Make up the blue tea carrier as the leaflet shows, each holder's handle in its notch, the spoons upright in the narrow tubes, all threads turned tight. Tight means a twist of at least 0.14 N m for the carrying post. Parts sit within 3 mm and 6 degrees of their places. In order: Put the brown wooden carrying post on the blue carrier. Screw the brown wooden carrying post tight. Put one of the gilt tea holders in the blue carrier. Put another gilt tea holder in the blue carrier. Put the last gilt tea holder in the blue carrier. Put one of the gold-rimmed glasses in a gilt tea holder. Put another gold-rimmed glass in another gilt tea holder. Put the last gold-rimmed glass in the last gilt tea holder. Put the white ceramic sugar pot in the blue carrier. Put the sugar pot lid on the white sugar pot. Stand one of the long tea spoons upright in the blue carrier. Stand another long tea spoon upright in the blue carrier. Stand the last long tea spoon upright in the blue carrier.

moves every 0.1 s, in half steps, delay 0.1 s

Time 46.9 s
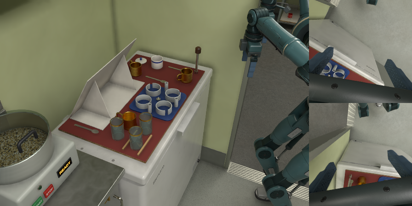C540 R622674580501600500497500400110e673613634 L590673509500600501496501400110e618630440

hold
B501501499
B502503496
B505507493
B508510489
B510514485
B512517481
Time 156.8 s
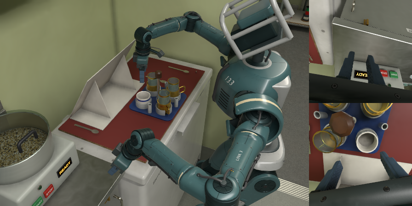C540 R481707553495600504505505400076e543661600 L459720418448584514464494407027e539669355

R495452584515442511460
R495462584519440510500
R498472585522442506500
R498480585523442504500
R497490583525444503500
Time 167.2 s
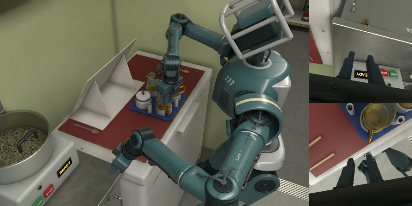C540 R513719505495600507565498576025e522658576 L459720418448584514464494407027e539669355

R524510479492486497500
R510504492
hold
hold
hold
B499500497
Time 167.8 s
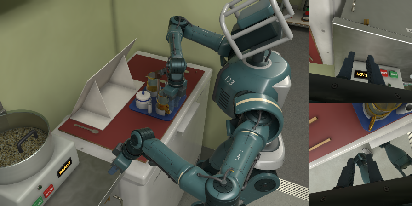C540 R516720503496600504560499580025e522660576 L459720418448584514464494407027e539669355

B498502488
B495504476
B492505463
B490506451
R501500502498500501500 B489508441
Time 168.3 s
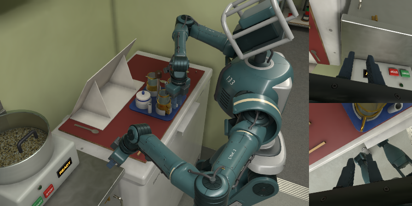C540 R522720508497600504568499573025e535660581 L456720430450584520455494411027e529669360

R500500500 B487510434
B485511429
B484511424
B485511422
L500500500 B485511422
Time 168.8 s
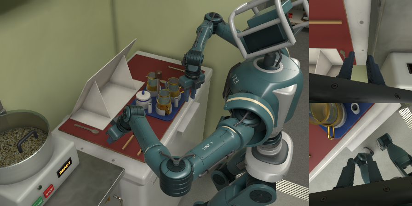C540 R541720521498600504587500550025e571660586 L455720465458584533431494428027e506669374

B486511426
B486510431
B488509438
B489508447
B492506458
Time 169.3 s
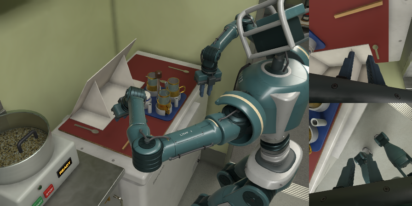C540 R557720526499600504596500528025e604660582 L461720492467584542416494446027e489669393

B494504470
B497502483
hold
hold
hold
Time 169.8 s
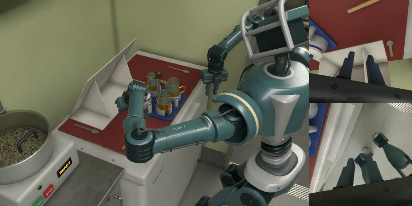C540 R560720527499600505597500524025e611660581 L463720497469584544414494450027e486669398

hold
R497502514501496502500 L485506500503494501490
R494506533504492505500 L468516500503484503500
R487512564506486509500 L440530501509470505500
R481516586507480512500 L415540502513460510500
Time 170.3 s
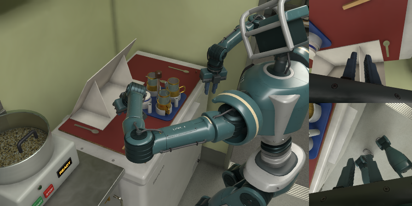C540 R559721534495600507595502530025e616661582 L456723497462582542420494440017e485670399

R473520599510478513500 L401548501515456511500
R468520602512476514500 L399550500515454511500
R461520600514474514500e538510508 L399548500515456509500
R456520598514474514500e526510505 L407544499515460509500
R448520595514474514500e517512504 L430532498512470508500
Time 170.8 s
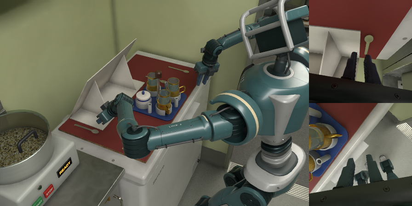C540 R548727562480597514584510553025e627666585 L428737497439572532453499412017e482676409

R441522589517472515500 L454520499507480506500
R432520584519472514500 L477508501
R426520578519474514500
R419520572519476514500 L500500500
R414520565518476512500
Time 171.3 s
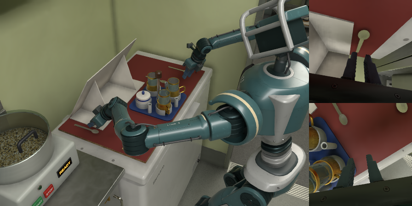C540 R531732582466592521569509571025e623671585 L424738497436571530458500409017e482678412

R409518557518476512500e443514487
R404518552520476511500
R405516543520478511500
R411516536517480510500
R430510524512486508500
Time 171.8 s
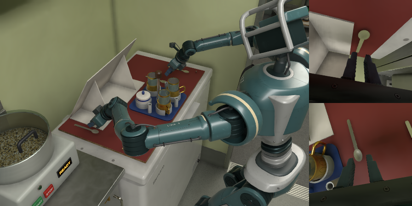C540 R508737596453584527552502585025e607676580 L424738497436571530458500409017e482678412

R454508514509492505500
R476502505
hold
hold
R499500498
hold
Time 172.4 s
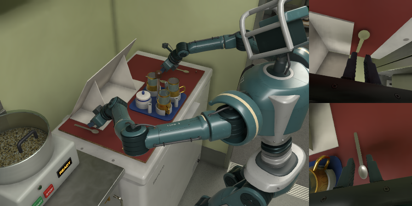C540 R501738598450582529549500587025e603678577 L424738497436571530458500409017e482678412

R497506497500498500500
R494514496
R490528497
R487540501
R487544501
R491538504
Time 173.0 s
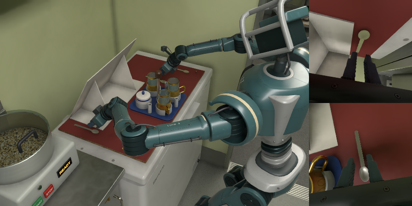C540 R499746598450582528548500588025e599683575 L424739497436571530458500409017e482678412

R493526503
R497516503
R498508501
R500506500500500500474
hold
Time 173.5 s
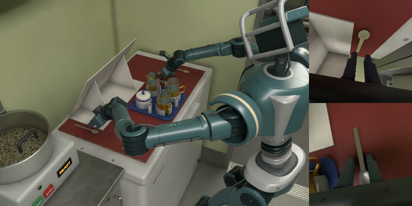C540 R498749598450582528548500588025e598685574 L424738497436571530458500409017e482678412

hold
hold
hold
hold
hold
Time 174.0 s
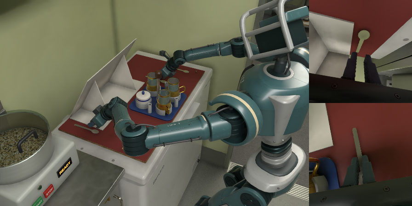C540 R498749599450581529548499588009e598685574 L424738497436571530458500409017e482678412

R499498498
R501486497
R511464495496504502500e514472514
R526444494493510505500
R546436492485522510500
R565438491476536516500
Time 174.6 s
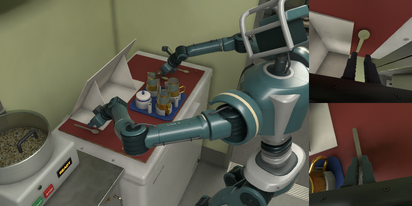C540 R503739597449581528555506583009e605679578 L424739497436571530458500409017e482678412

R578438490472544520500
R581438487470548523500
R576444484469548524500
R569448483467548524500
R562452481465548525500
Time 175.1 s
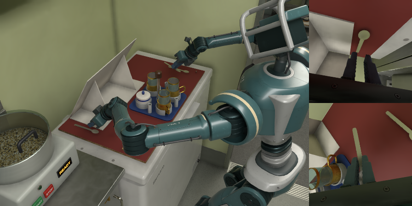C540 R523724593444577530579539547009e629675586 L424738497436571530458500409017e482678412

R556456477465548525500
R550460473465548525500e557496503
R544464471464546523500
R535468470464544523500
R530472466464544523500
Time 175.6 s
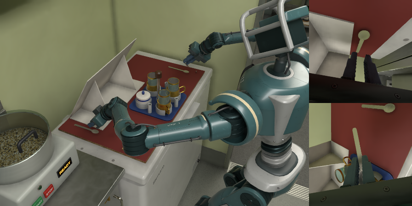C540 R536713586439573531576565496009e643675586 L424738497436571530458500409017e482678412

R524476464463546526500
R518480460463546526500
R511484457461544527500
R503488455460542525500
R498490453460542525500
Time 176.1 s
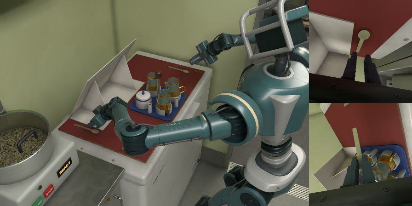C540 R540708575435569532547570446009e646678586 L424738497436571530458500409017e482678412

R494492448461542527500
R486498445459542527500e465520499
R479502444459540525500
R474504441459538525500
R469508439459538527500
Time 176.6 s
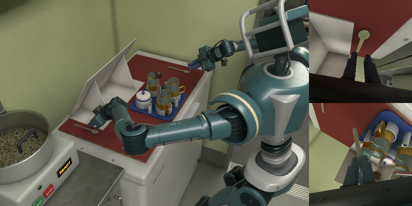C540 R536708561431565533505549413009e635685585 L424738497436571530458500409017e482678412

R461512436457540528500
R456516434457538526500
R453520433459536525500
R453518437462534524500e426552461
R463514452471526518500
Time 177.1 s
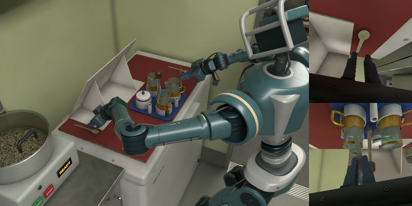C540 R525712543428560534465511407009e615699577 L424738497436571530458500409017e482678412

R477510470481516512500
R490506487490508506500
hold
hold
R504510498
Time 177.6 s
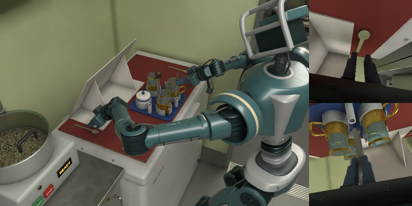C540 R521713540427559535458501409009e610703574 L424738497436571530458500409017e481678412

R506520498499500498500
R504520498
R502516499
R500522500
R501530502
